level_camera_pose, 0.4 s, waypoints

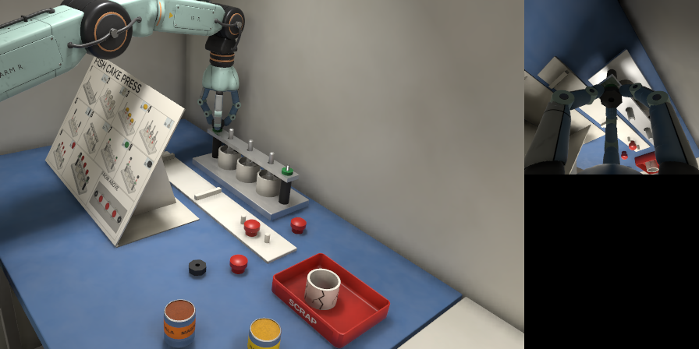R -70 474 1165, -1 100 -1, 88 0 -47, 27, tips 0 -21 146, 18 11 147, -19 10 147. Base. Camera 595, 4 47 88, 100 -9 0
R482619541499600499588500453027t500500500i500500500m500500500 B500500500

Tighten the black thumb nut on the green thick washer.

R482618541499600500592500460028t500498500i502501500m498501500 B500501500
